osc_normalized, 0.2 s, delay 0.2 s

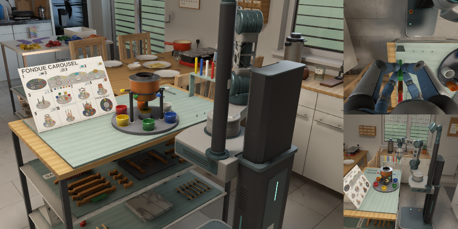R 333 -307 227, 0 0 -100, 70 71 0, 14, tips 0 -16 157, 14 0 158, 0 16 157, -17 0 158. Base. Camera -762 990 673, 70 -60 -39, -65 -76 1

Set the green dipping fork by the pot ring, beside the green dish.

[0.000, 0.000, 0.042, 0.000, 0.000, 0.000, 1.00, 0.000, 0.068, -0.038, -0.107, 0.000, -0.059, 0.000, -0.084, -0.055, 0.104, 0.000, -0.059, 0.000, 0.000, 0.000]
